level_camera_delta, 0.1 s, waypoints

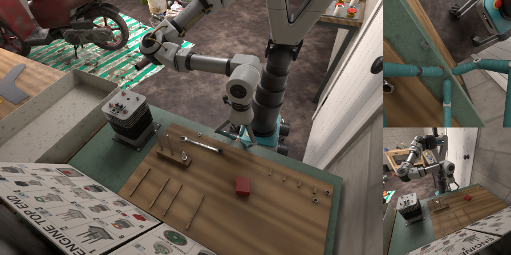R 135 682 463, 7 100 0, 100 -7 1, 19, tips 0 -15 167, 14 8 168, -14 8 168. Base. Camera 662, -6 78 62, 100 7 0

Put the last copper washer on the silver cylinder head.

R497501493500500501501t500498501i500501500m500500500 B500500500
